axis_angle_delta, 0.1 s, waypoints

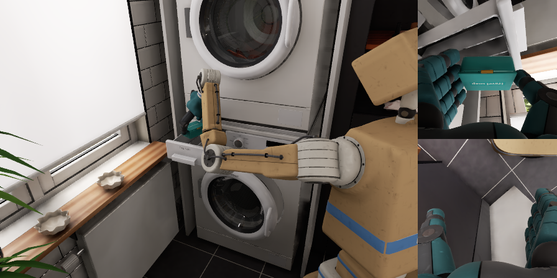R 372 -258 494, 0 0 -100, 0 100 0, 156, tips 0 -96 181, 43 93 184, 14 93 184, -14 93 184, -43 93 184. L 722 385 892, 40 16 -90, -39 92 -1, 92, tips 0 61 180, 43 -57 183, 14 -58 183, -14 -58 183, -43 -57 183. Camera -418 663 1424, 85 -25 -46, -31 -95 -5

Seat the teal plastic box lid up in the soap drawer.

right position: 0.0 0.0 0.0; rotation: 0.89 -0.46 0.01 0.1
left position: 1.6 -4.2 0.0; rotation: 0.21 -0.20 -0.96 1.9; gripper: 7.8; thumb: 0.0 -1.4 0.0; index: 0.0 0.6 0.0; middle: 0.0 0.6 0.0; ring: 0.0 0.6 0.0; little: 0.0 0.6 0.0
